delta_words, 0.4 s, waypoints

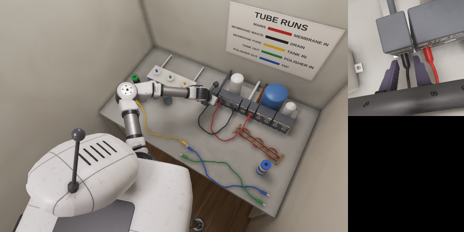R 62 1103 682, 28 88 39, 81 0 -59, 28. Base. Camera 1993, -13 87 47, 99 15 0

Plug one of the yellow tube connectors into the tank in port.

R left 42 up 29 near 59 cw 21 open 16 B500500500
